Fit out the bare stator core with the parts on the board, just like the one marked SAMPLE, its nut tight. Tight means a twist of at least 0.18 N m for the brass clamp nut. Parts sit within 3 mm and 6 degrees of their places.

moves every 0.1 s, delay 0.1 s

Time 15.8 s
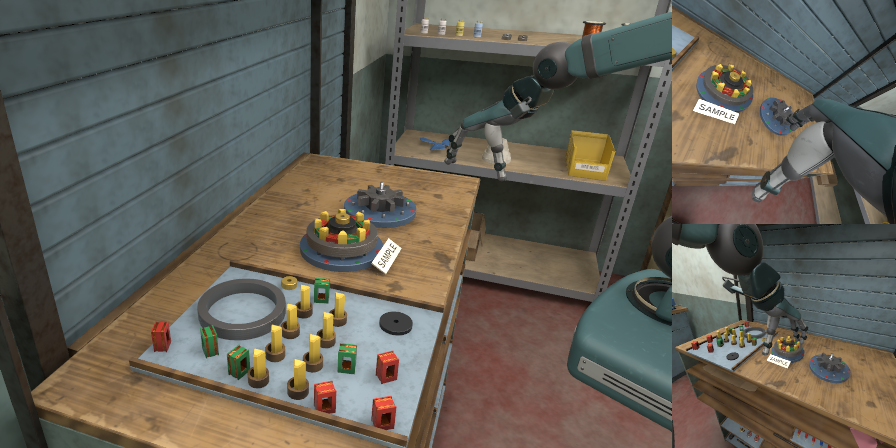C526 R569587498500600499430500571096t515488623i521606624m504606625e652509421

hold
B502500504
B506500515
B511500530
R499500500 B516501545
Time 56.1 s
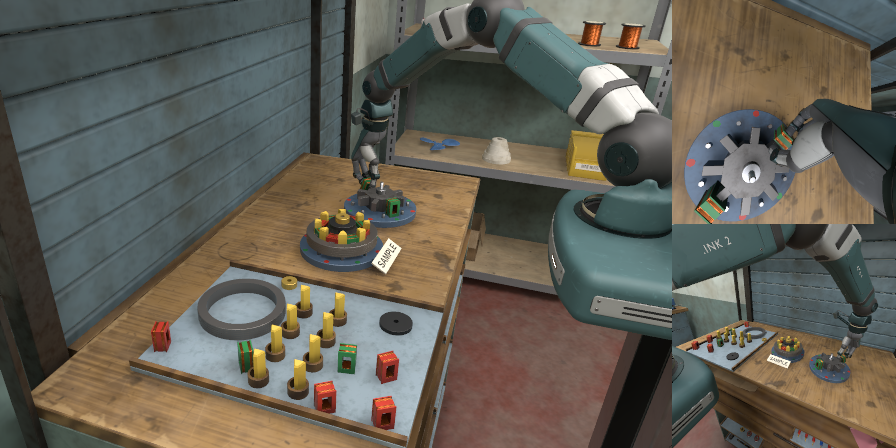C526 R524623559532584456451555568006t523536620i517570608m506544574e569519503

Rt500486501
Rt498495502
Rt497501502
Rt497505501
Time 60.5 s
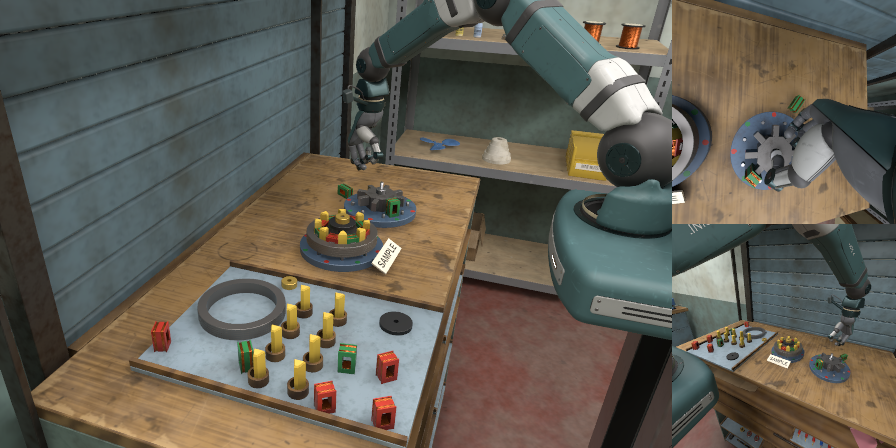C526 R521609545531580449458560569019t516522607i517569608m506543574e569507494

R494500431499509499500t501500500i500501500
R494500431499509499500t501502500
R494500432500509500500i500501500
R494499432500509500500
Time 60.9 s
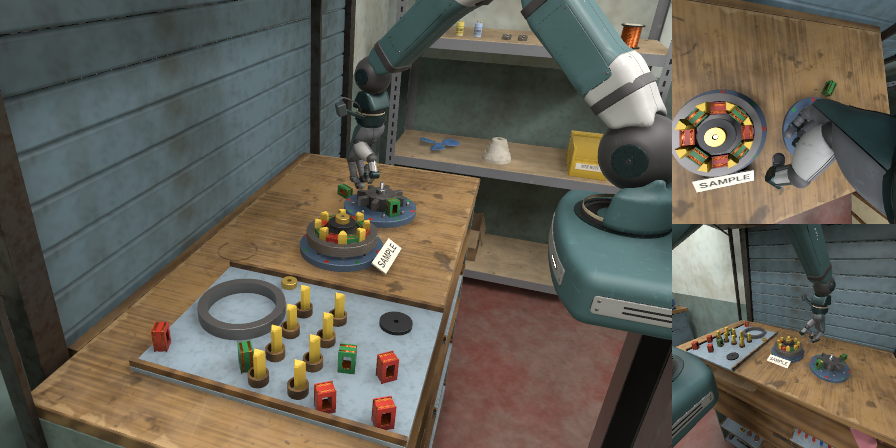C526 R518609515524580445468560573018t517523606i517569608m506543574e570494478

R494499432499509499500
R494500431499509499500
R494500431500509500500
R494500432500509500500
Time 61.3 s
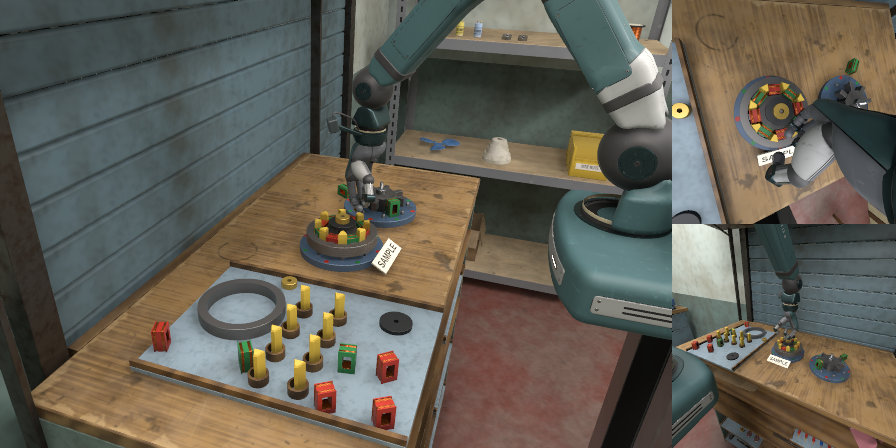C526 R516609486517580442478560577016t517525606i517569607m506543574e572487464

R494500432500509500500
R493500432500509500500
R493499431500509499500
R493499431500509499500
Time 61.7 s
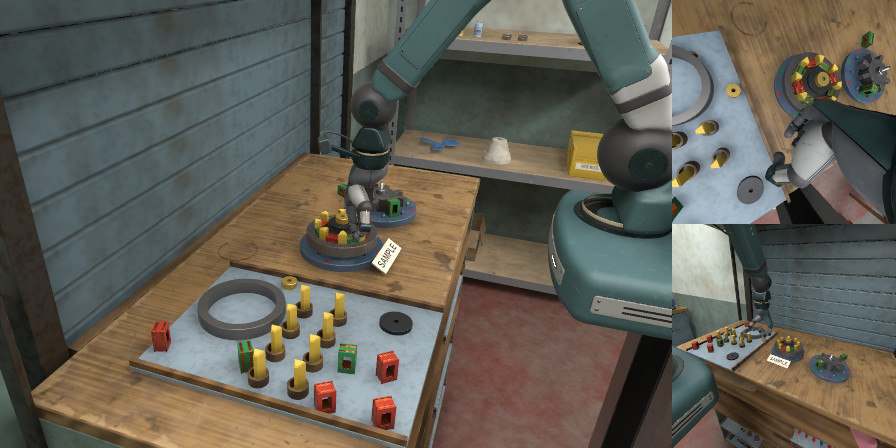C526 R514609460509580441487560579016t517525606i517569607m506543574e573483451

R493500432500509500500
R493500432500509500500
R493501434500509500500
R494504440500508500500
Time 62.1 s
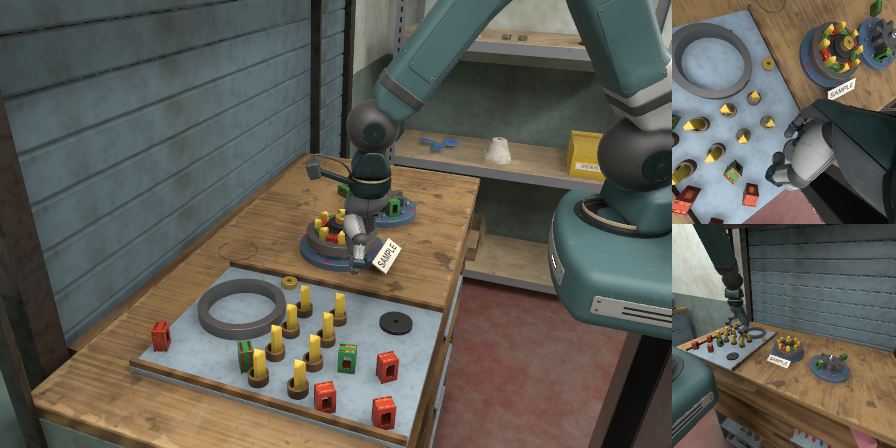C526 R511609427501580440499560580016t517525606i517569607m506543574e572483438

R495508453500506500500
R496514473
R497516490
R498510499
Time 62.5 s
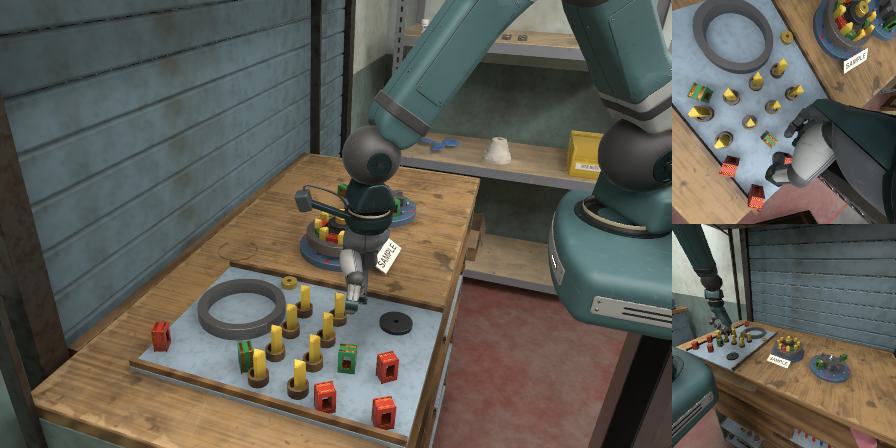C526 R509612407496580440506560580016t517525606i517569607m506543574e569486429

hold
hold
R500500500
Rt501507504
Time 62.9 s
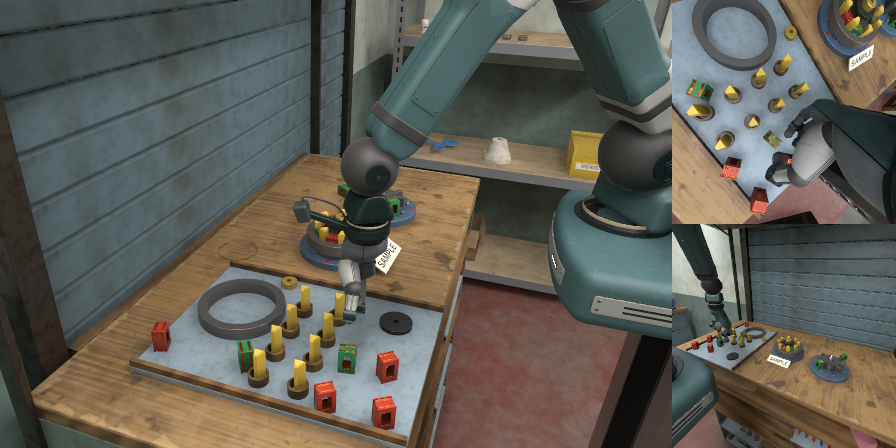C526 R509615407496580440506560580016t517525606i517569607m506543574e567487429

Rt501510504
Rt500509504
Rt500504504
Rt499500504
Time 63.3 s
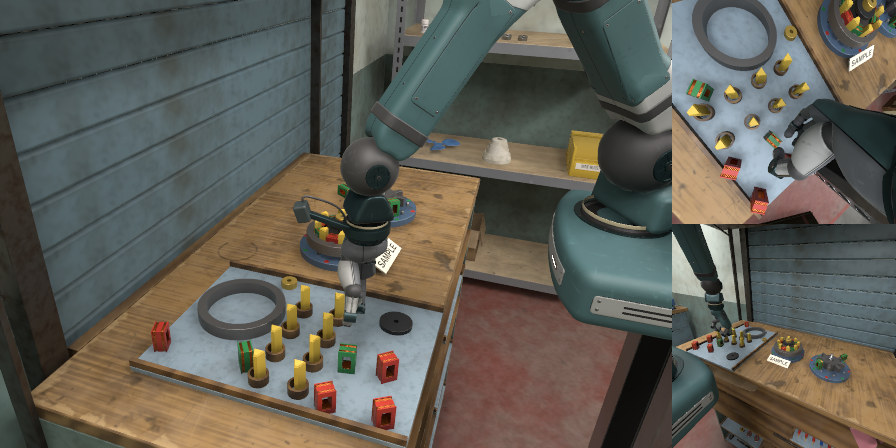C526 R509615407496580440506560580008t518534611i517569607m506543574e567487429

Rt500499504
Rt499498503
Rt500498503
Rt499498503
Rt499498503
Rt499498503
Rt499497503
Rt500497503
R500503500t500498502
R500511499
R500519499500499500500
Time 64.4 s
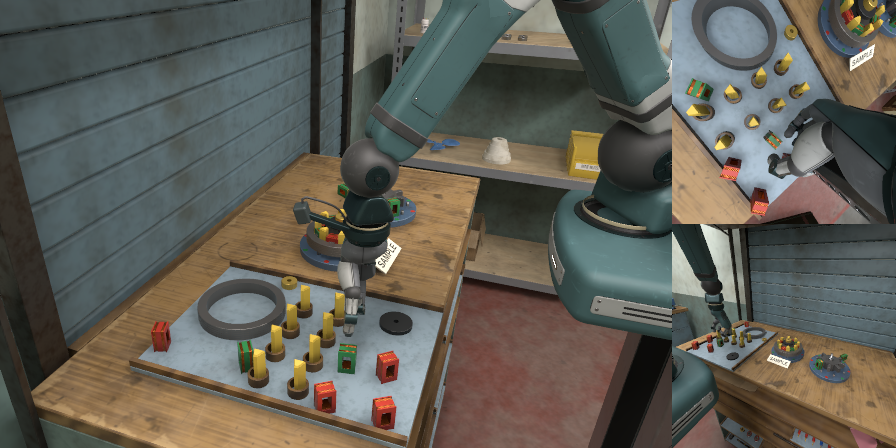C526 R508616406496580440506560580014t516527622i517569607m506543574e567487428

R500523499t500499500
R500522499
R500515497t499500500
R500507496t500501500
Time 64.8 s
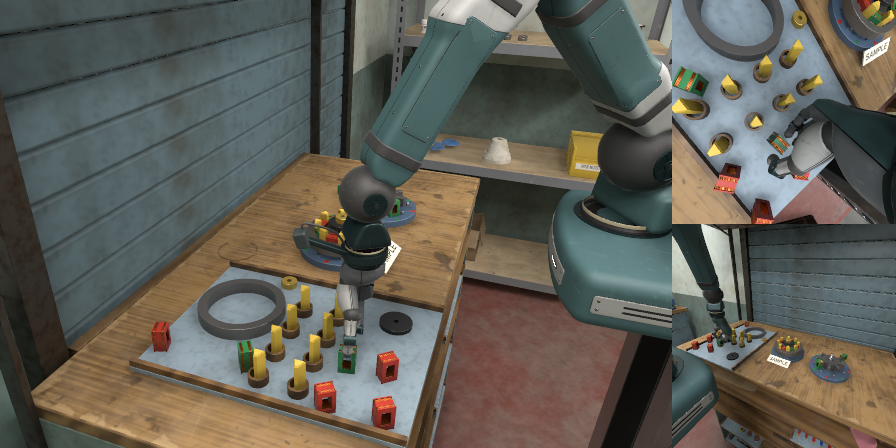C526 R508625406497580440505560580015t516526622i517569607m506543574e561492427

hold
Rt500499500
hold
R500500500t499500500
Rt500486501
Rt500502500
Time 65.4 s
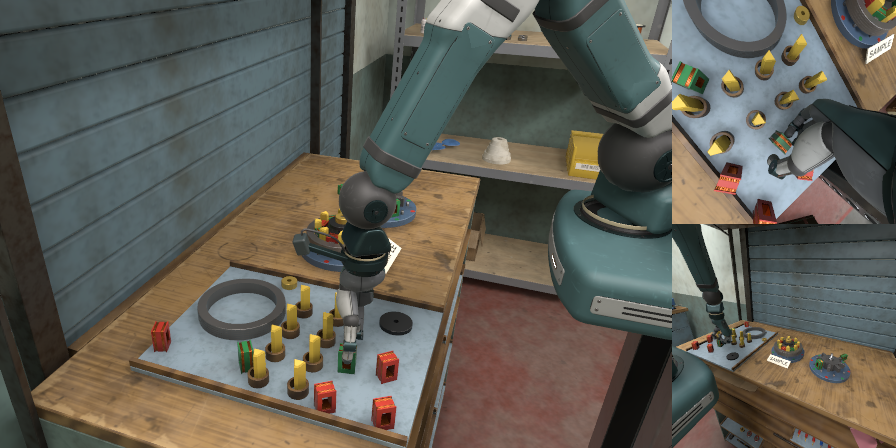C526 R508626405496580440505560580015t516526622i517569607m506543574e560493426

Rt501522497
Rt501526497
Rt501520497
Rt501511497
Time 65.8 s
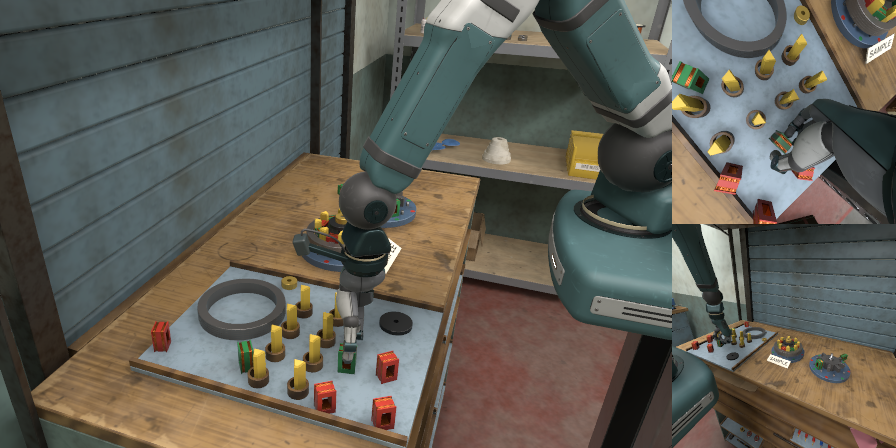C526 R508626405496580440505560580003t516538621i517569607m506543574e559493426

Rt502507498
hold
Rt502505498
hold
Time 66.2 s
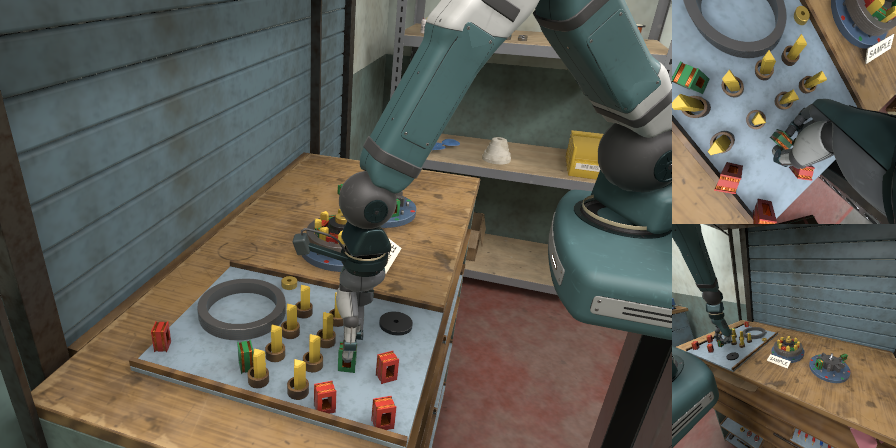C526 R508626405496580440505560580000t517542621i517570607m506543574e560493426

Rt502505498
hold
hold
R500496500
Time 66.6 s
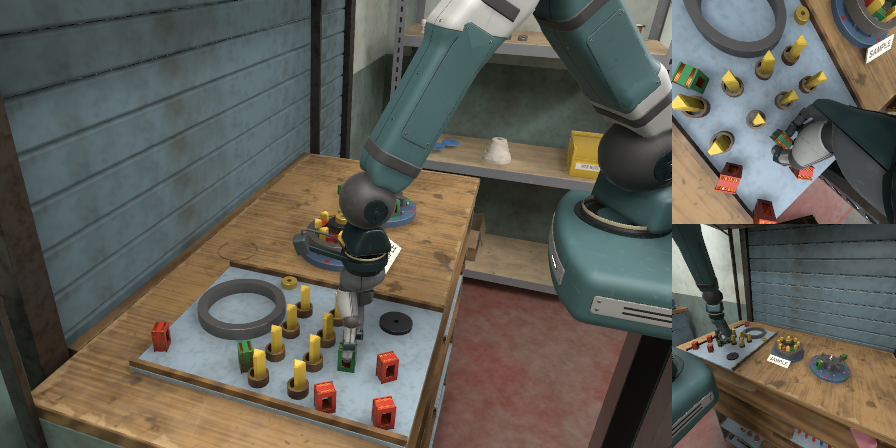C526 R508626405496580440505560580000t517542621i517570607m506543574e560493426

R500489500
R500476500
R501465502500499500500
R501457511500498500500
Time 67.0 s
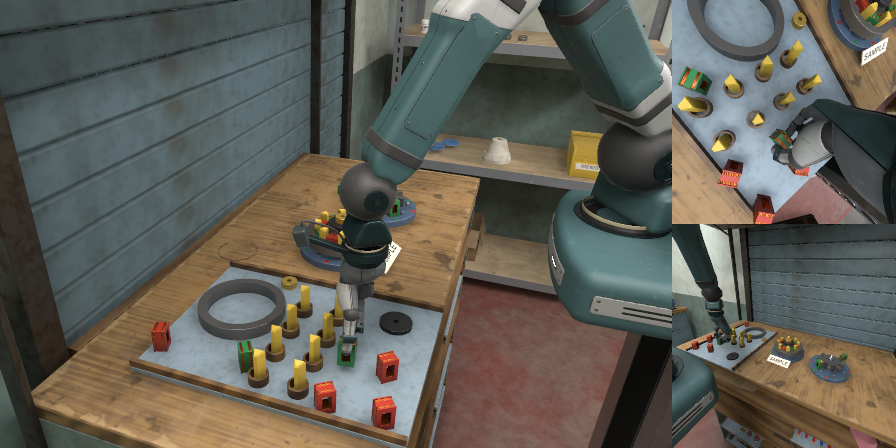C526 R508621405496580440505560580000t518542621i517571608m506543574e563490427

R502457524500497500500
R503472544500495500500
R505489561500493501500
R505499569500491501500
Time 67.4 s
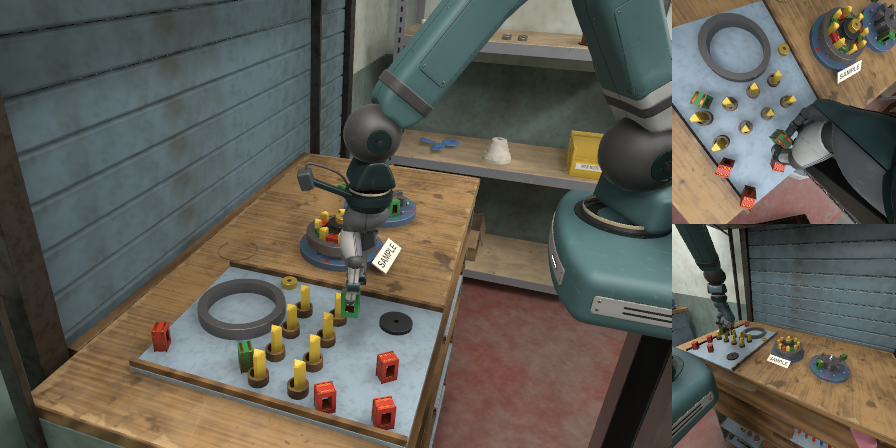C526 R509605415498580440501560580000t518542621i517571608m506543574e574482434

R506501571500491501500
R506501571500491501500
R506500571501491501500
R506500571501492501500
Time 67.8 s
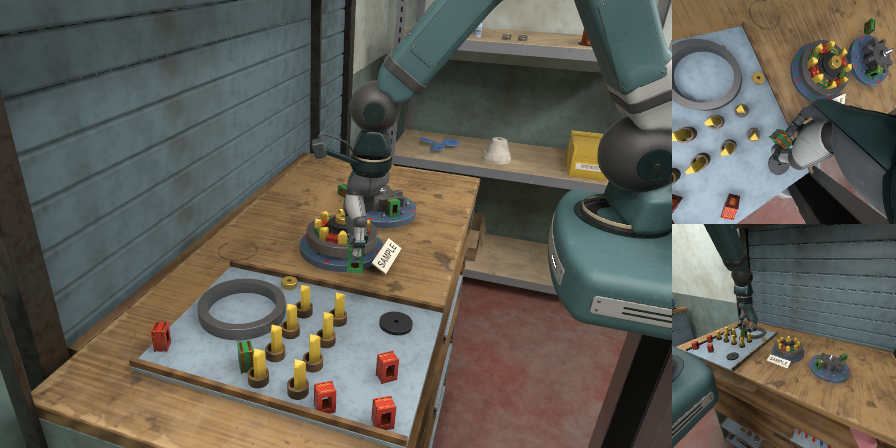C526 R512605445505580440490560580000t518542621i517571608m506543574e576481445

R506501571501492500500
R505501571501491500500
R505501572501491501500
R506501572501491501500
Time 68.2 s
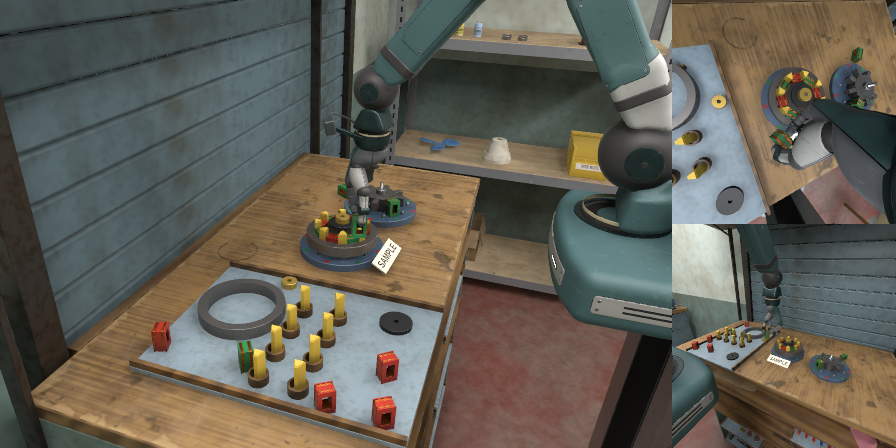C526 R514604475512581442480559578000t518542621i517571608m506543574e575483457

R506501571502491501500
R506501572502492501500
R506501572502492501500
R506501571501491500500
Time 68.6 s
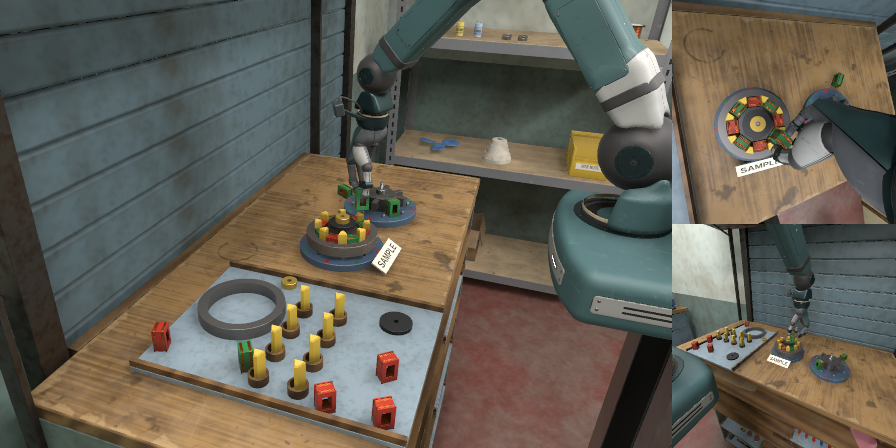C526 R517605505518582446470557576000t518542621i517571608m506543574e573489471

R506501572501491500500
R505501572502491500500
R505501570502491501500
R506501568502492500500
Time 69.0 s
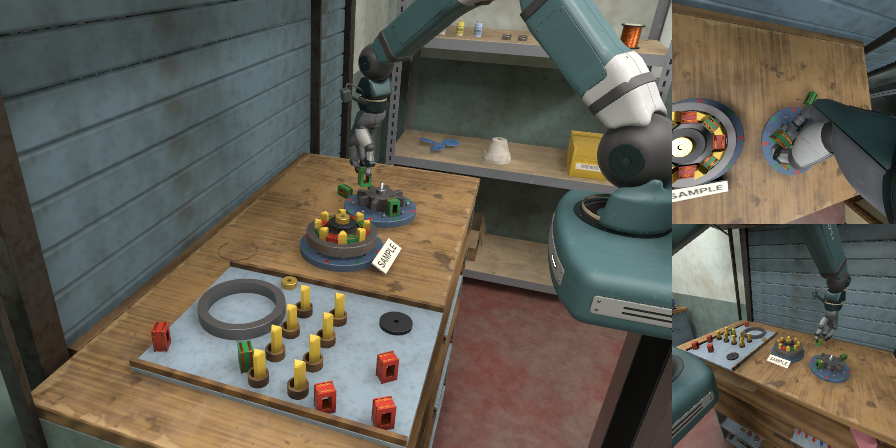C526 R519605535525583450461556573000t518542621i517571608m506543574e572499486

R505503562502493500500
R504512544502495500500
R502520525501497500500
R500521510501498500500
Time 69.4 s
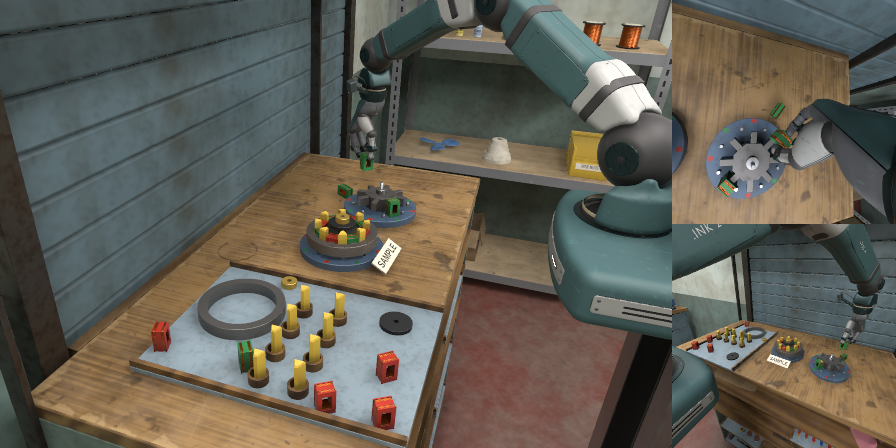C526 R522607561530583454454555569000t518542621i517571608m506543574e570514500

R499518503
R500511500
hold
hold
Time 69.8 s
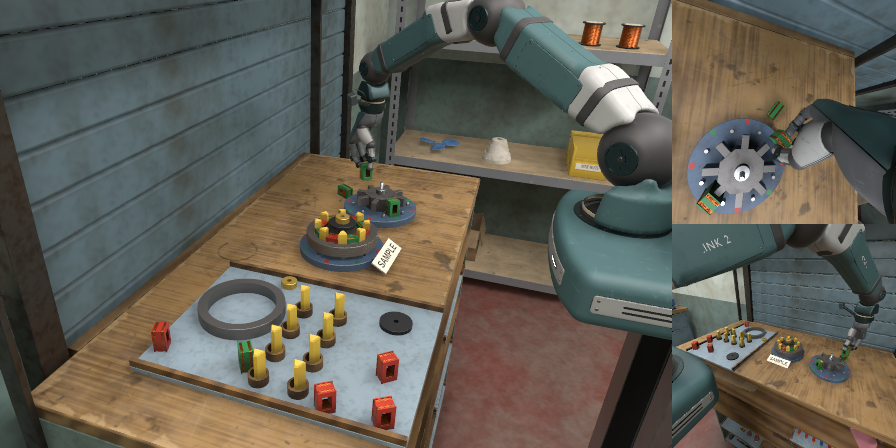C526 R522614563531584455452555569000t518542621i517571608m506543574e569519503

hold
hold
R500508500500501500500
R501516499500502500500
R501519499499502500500
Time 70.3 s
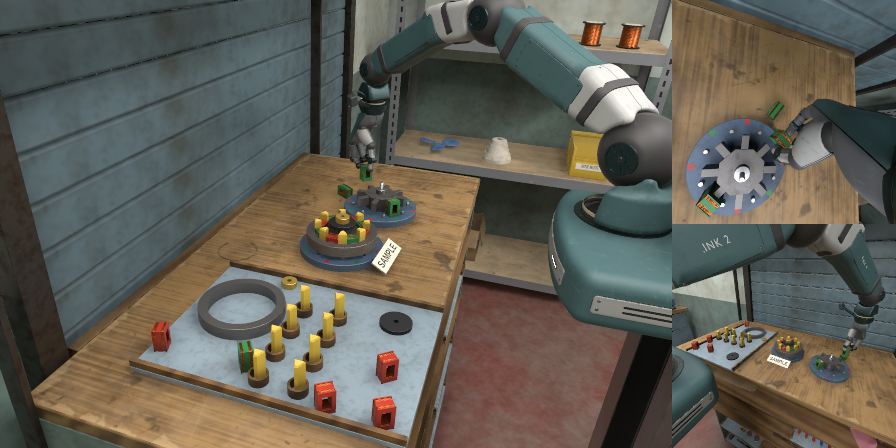C526 R522615563531584455453555569000t518542621i517571608m506543574e569519503

R501517498
R502513497500501500500
R503508496
R502503496500500500500
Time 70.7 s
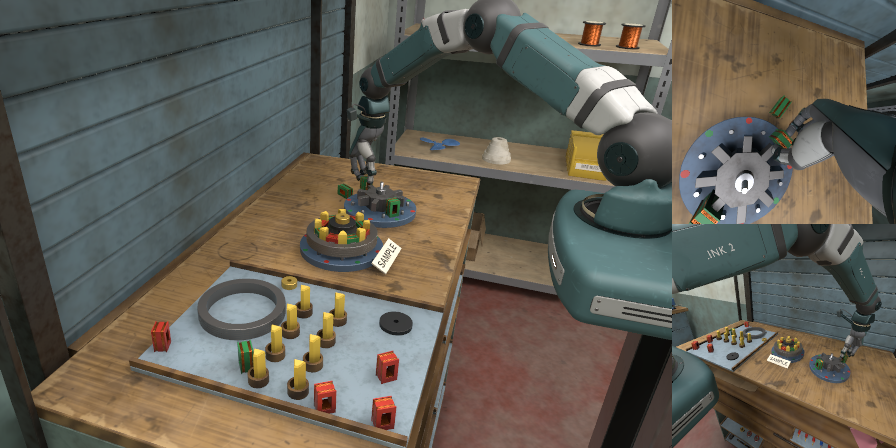C526 R522623562530583453455556570000t518542621i517571608m506543574e568522504

R503502494t496501502
R503502494t501503501
R503502494t502506500
Rt502509498
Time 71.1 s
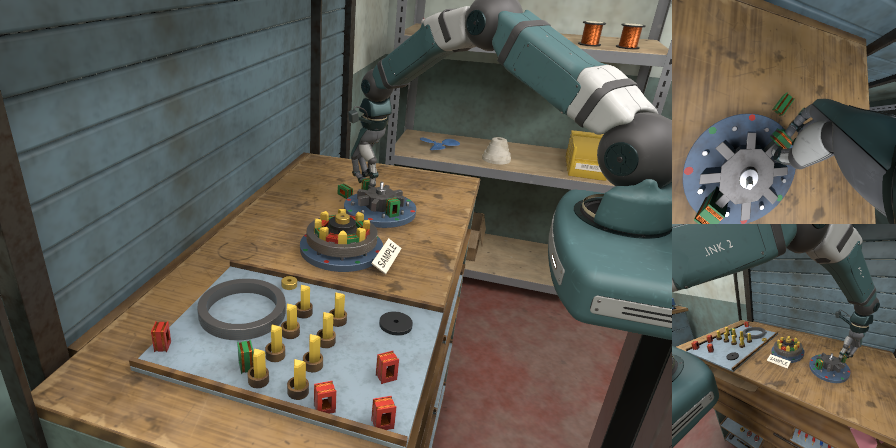C526 R523623561530583454455555570001t516541623i517571608m506543574e569521503

R501502497t502511496
Rt502507497
Rt501502498
Rt501499499
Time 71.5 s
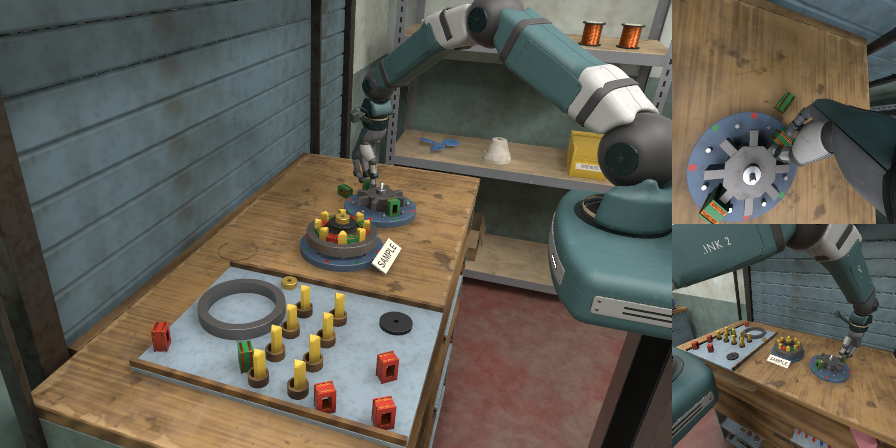C526 R524623560530583453455555570000t517544623i517572608m506543574e569520503

Rt501497499
hold
Rt507488499i500501500
Rt506485499i500501500
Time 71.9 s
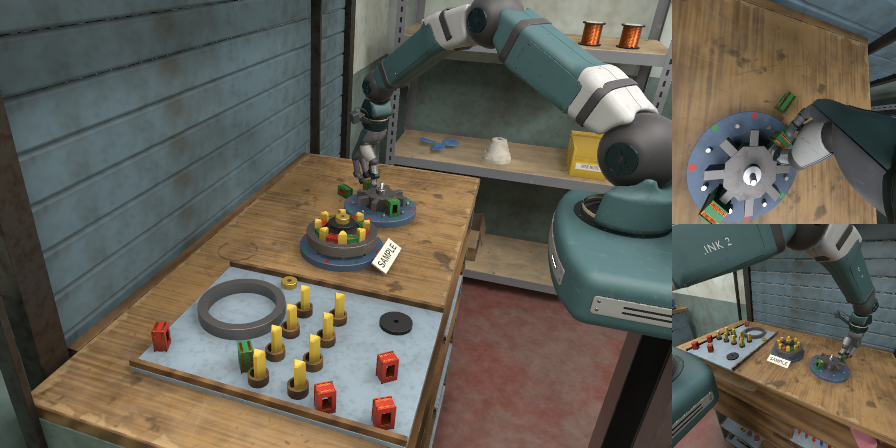C526 R524623559530583453455556570002t517540622i517570608m506543574e569520503

Rt505486498
Rt502484500
Rt496495502
Rt494502502
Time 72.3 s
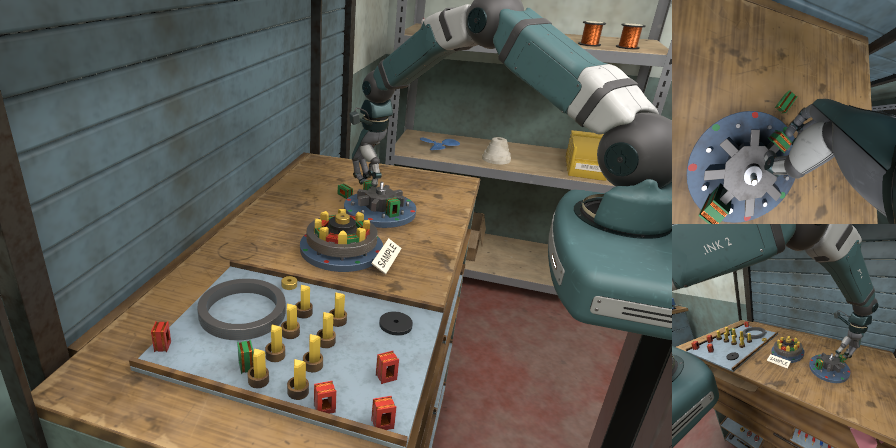C526 R524623559530583453455556570017t523525620i517571608m506543574e569520503

Rt494508500
Rt496507500
hold
Rt499500500
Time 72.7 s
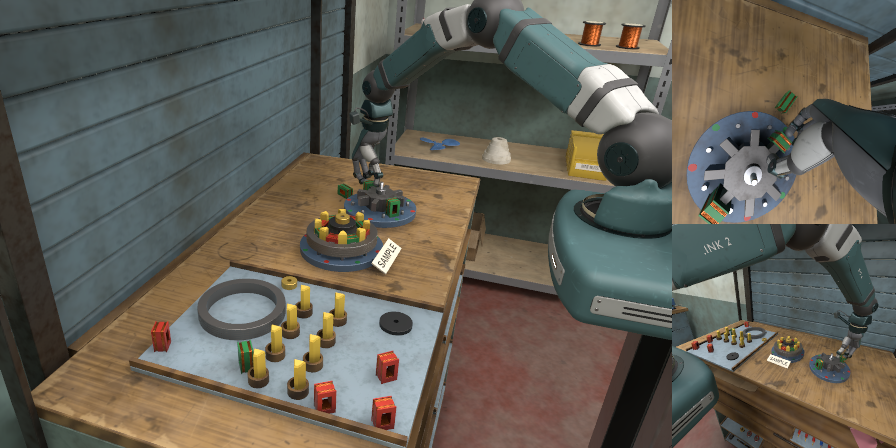C526 R524623559530583453455556570015t517528622i517571608m506543574e569520503

Rt499498500
Rt499498500
Rt500501500
R500497500t500493498i499507500
R499489501t500484490
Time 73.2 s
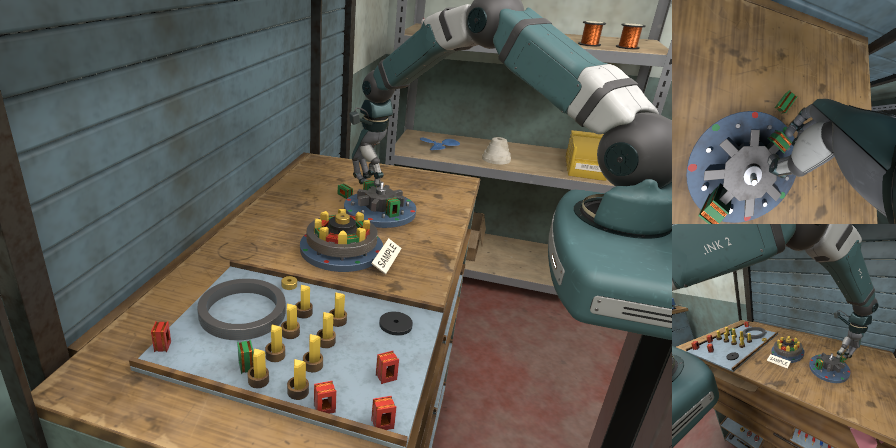C526 R524623559530583453455556570015t516527622i517571608m506543574e569520503

R498479502501500501500
R495468504504499503500t499490491
R491465506508499505500t500499493
R485477510513498509500t500501500i500498499
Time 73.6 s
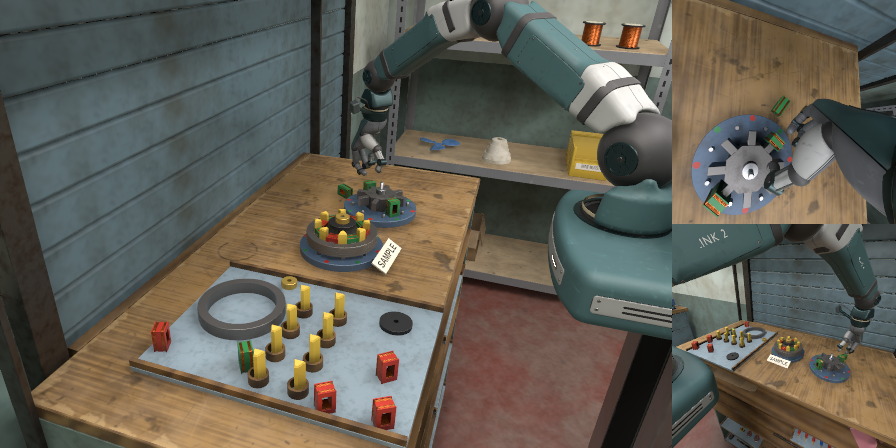C526 R523615560529585456453553571032t516513613i516578608m506543574e570515501

R481491513518497512500t500502496i500501500
R479498514520497514500i500501500
R479502513520498514500
R480512512519498513500
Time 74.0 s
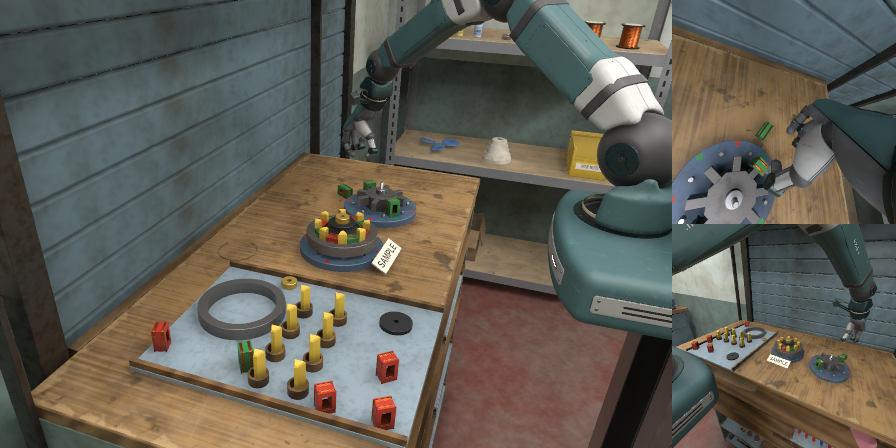C526 R515609566515596478444527578030t516515608i516578607m506543574e572507496

R483523511516498511500
R490535506509499507500
R497540502
R500534500501500501500
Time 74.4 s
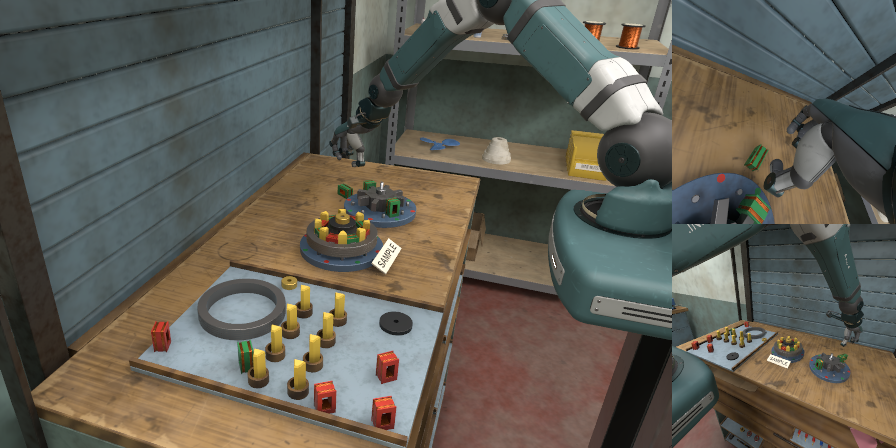C526 R507618571500600499440501580031t516515607i516579607m506543574e570510497

R500522500
R500510500
R500503500
hold
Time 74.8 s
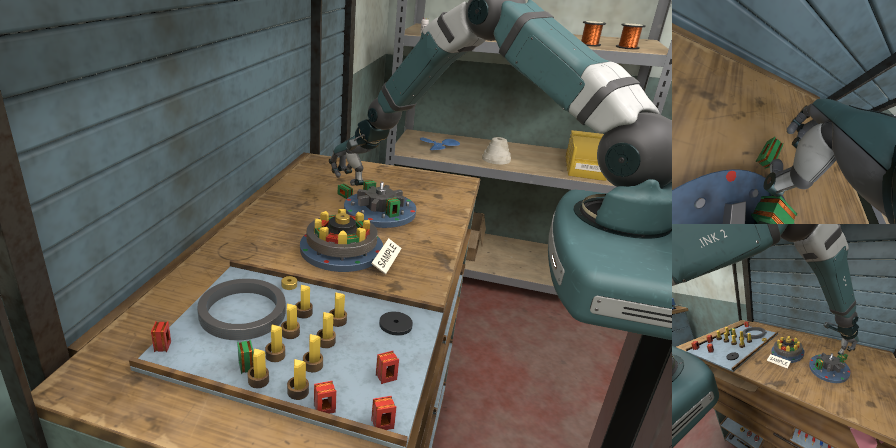C526 R507628571500600500440500580031t516515607i516579607m506543574e568516499

hold
R500505499
R499511498
R499512498
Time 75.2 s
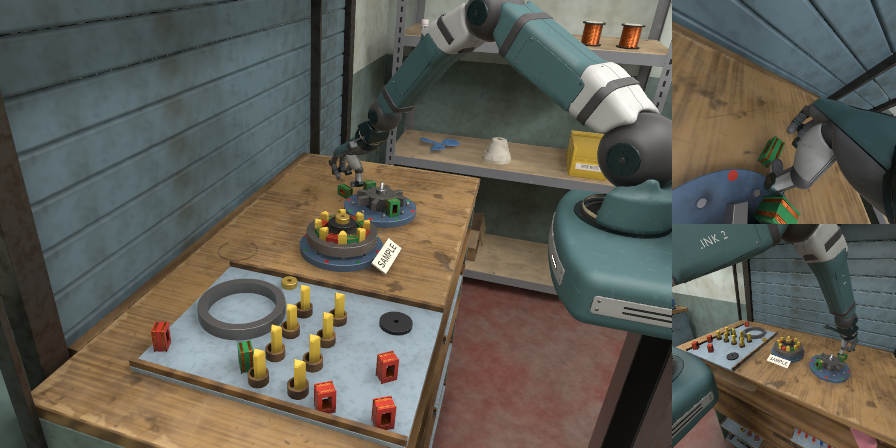C526 R507630571499600500440500580031t516515607i516579607m506543574e568516500

R499510499
R500508499
R500507500
hold
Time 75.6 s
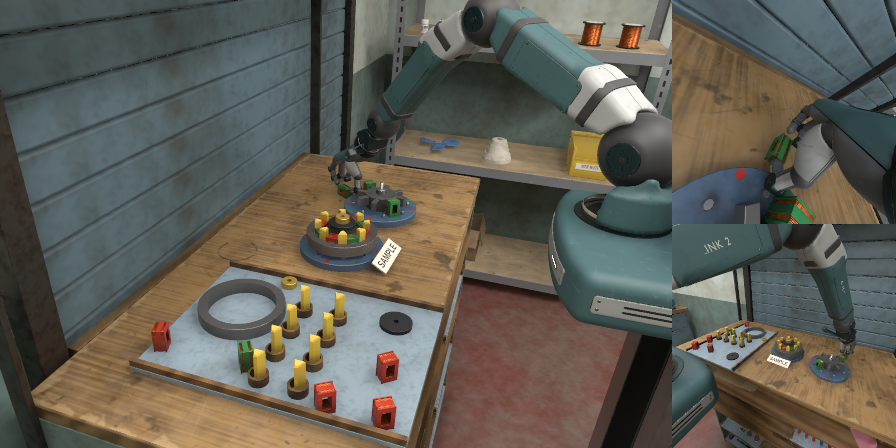C526 R507633571499600500439500580030t515515607i516579607m506543574e566519501

Rt501500500
hold
hold
R499502501
R498502504t502499500
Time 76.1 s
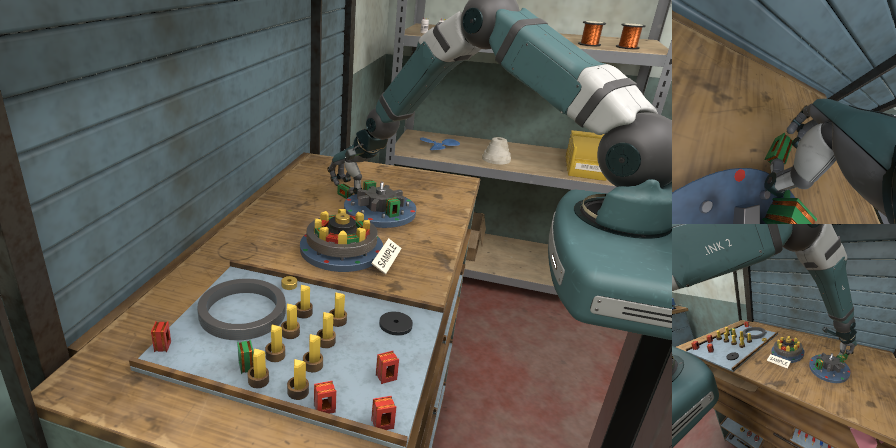C526 R507634571500600499439501580030t515516607i516579607m506543574e566520501

R496501506
R496499507
R496500506t499500500
R495501507t499500500
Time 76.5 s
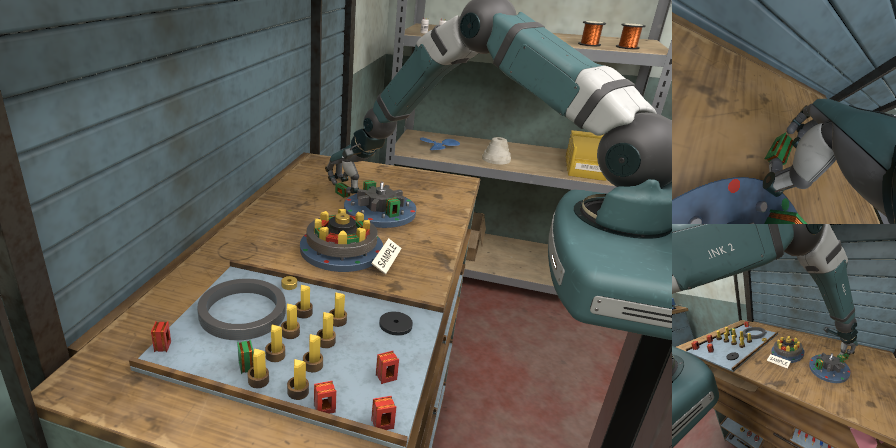C526 R505634573500600499439500580030t517515607i516579607m506543574e566522502

R496502506
R497502505
R498502503
hold
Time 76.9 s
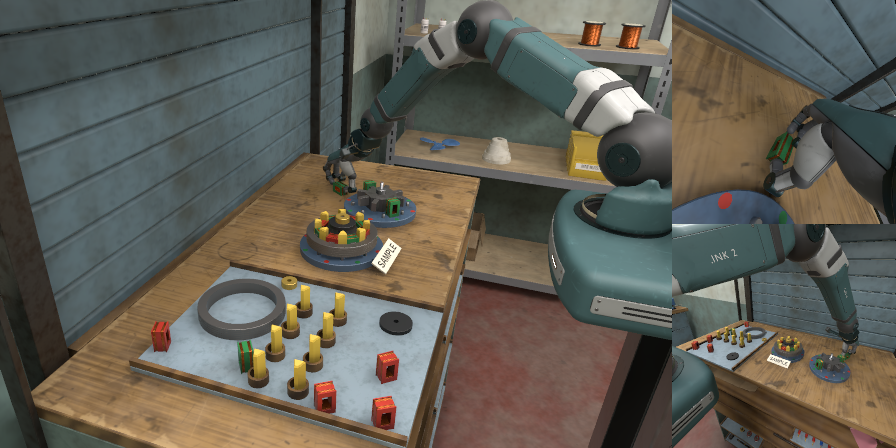C526 R503635576499600499440500580030t516516607i516579607m506543574e565524503

hold
hold
Rt501505499i501495500
hold
Ri500495500
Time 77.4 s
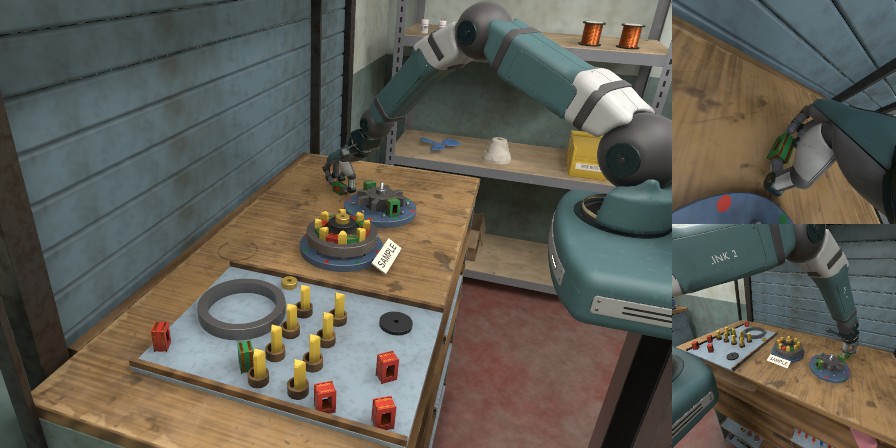C526 R503635576499600500440500580028t516517607i516576608m506543574e565525503

Rt500504500i500495500
Ri500495500
Rt499499500i500499500
Rt500502499i500497498m500500498
Rt500505499i501495498m500500497
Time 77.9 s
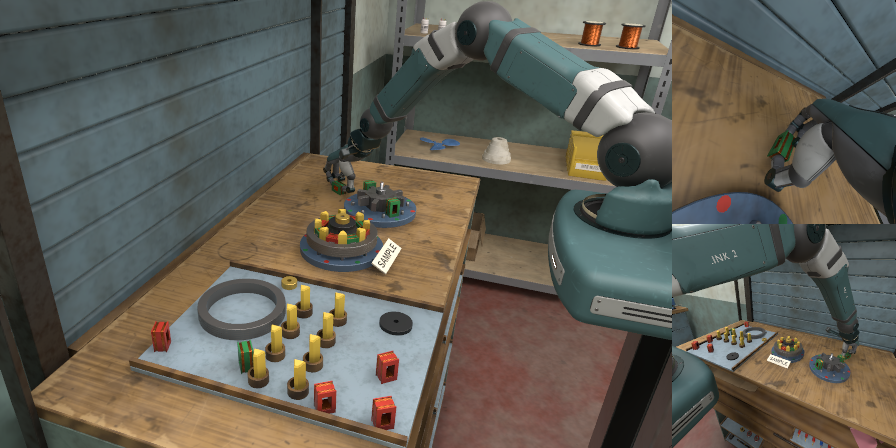C526 R503635576499600500440500580023t516520607i517572608m506543574e565525503

Rt501506499i501494498m500500497
Rt501507498i501493498m500500497
Rt501508498i501493498m500500497
Rm500500497
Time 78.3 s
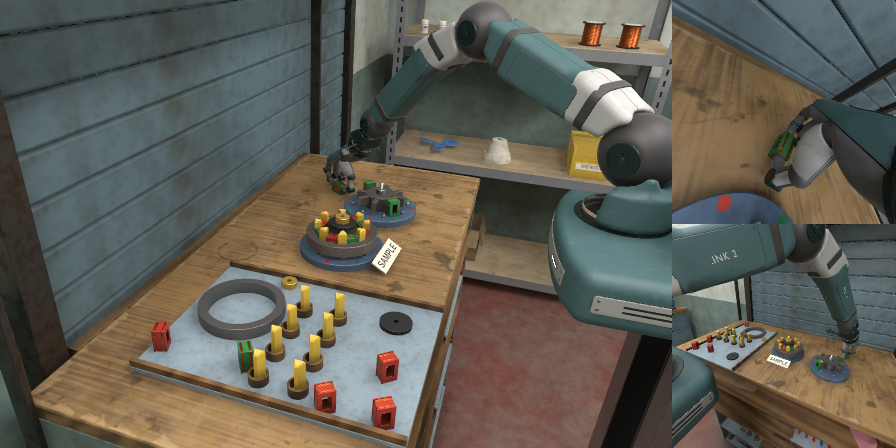C526 R503635576499600499440500580022t516521606i517571607m506544570e565525503

Rm500500497
R500497500i501492498m500500497
R500493500
R500489500m500500497
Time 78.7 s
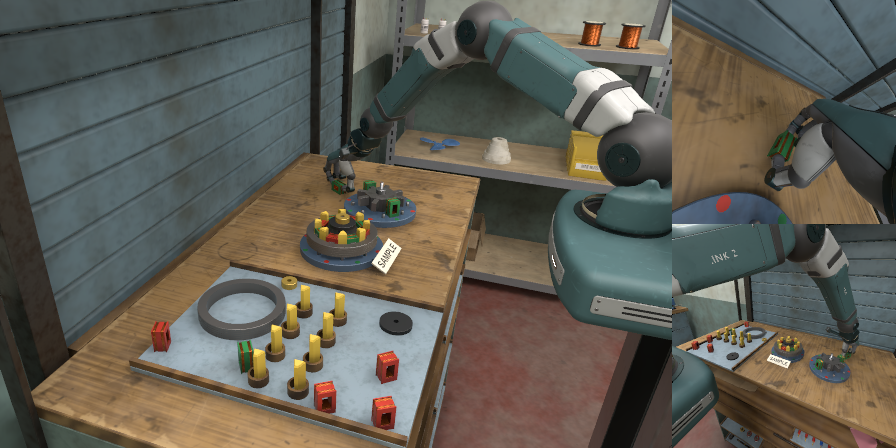C526 R503634576499600500440500580021t517521606i517572607m506544567e565525503

R500485499
R503479500
R507471503501499499500m500501498
R517473507503497497500
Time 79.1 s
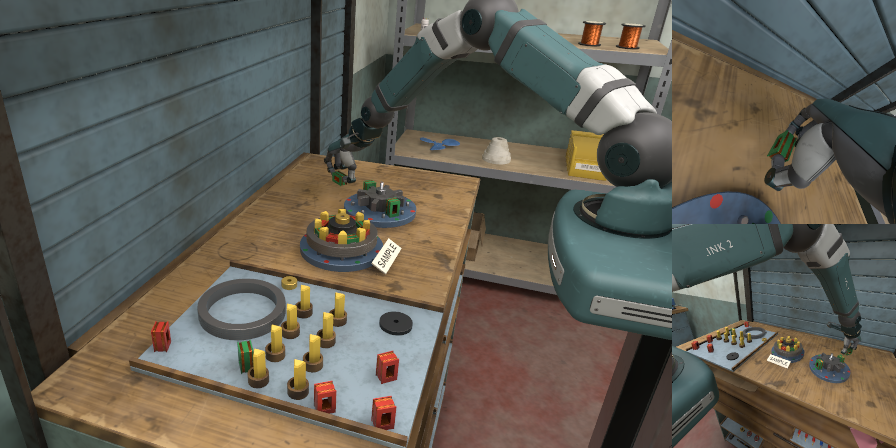C526 R504627576500600500439500580021t517521607i517571608m506544564e566520501

R529483511504496495500
R538493514505495494500
R540497516506495493500
R541500515506494493500
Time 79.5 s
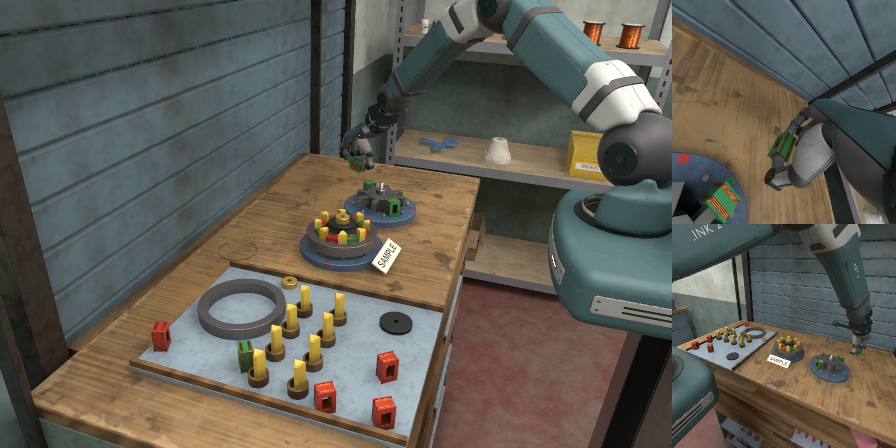C526 R517621581507600507435499576022t517521607i517571608m506545563e572513501

R542501512507494492500
R544502507508493492500
R544502501509492492500
R544503494510491491500
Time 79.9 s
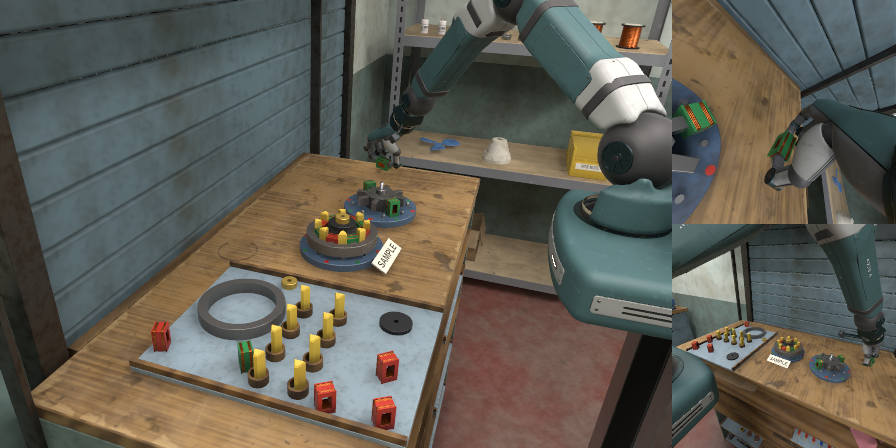C526 R535621586516597519427498569022t517521607i517571608m506545563e579509502

R542504488511490490500
R541506484512489490500
R538507483513489489500
R530510487514489489500
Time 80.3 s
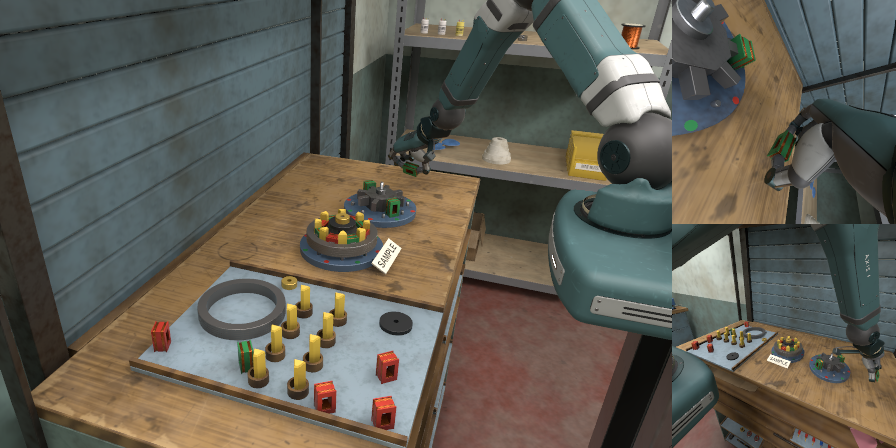C526 R552623581525589539418498557022t517521607i517571608m506545563e586504500

R519516492515489490500
R509518496515489491500
R503516499513491493500
R501511500509494495500
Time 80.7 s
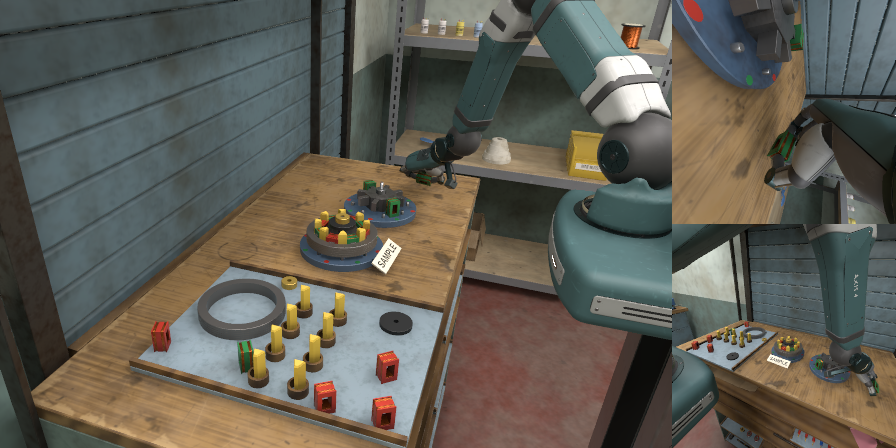C526 R559628579528574561409500542022t517521607i517571608m506545563e587506503

hold
hold
hold
R500505500
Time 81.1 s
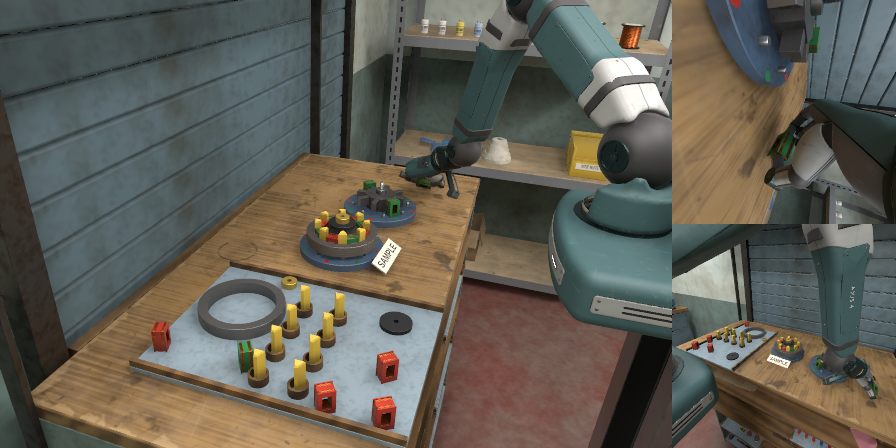C526 R559630579528569566408500539022t517521607i517571608m506545563e585509505

R500509500
R500510500
R500507499
R500505499
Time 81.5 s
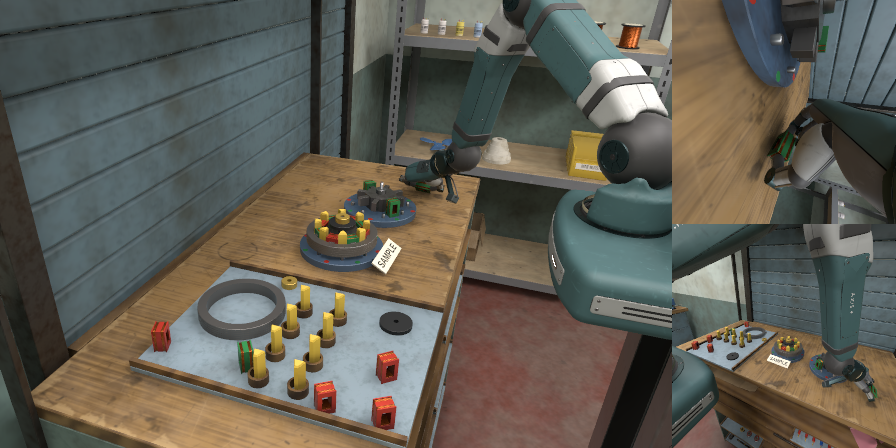C526 R559633579528570566408500539022t517521607i517571608m506545563e585511506

R500505500
R500504500
hold
hold
